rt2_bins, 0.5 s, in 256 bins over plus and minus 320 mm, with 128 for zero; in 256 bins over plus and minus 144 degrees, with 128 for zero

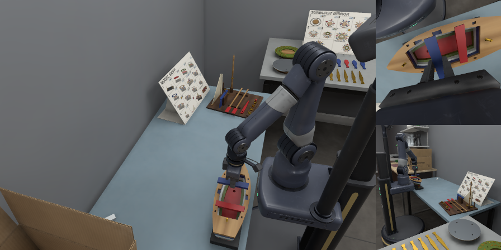R 277 135 925, 1 -1 -100, 5 100 -1, 23. Base. Camera 237 832 1788, 23 -74 -64, -97 -26 -4

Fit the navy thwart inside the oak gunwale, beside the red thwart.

0 127 132 116 128 128 128 255 128 128 128
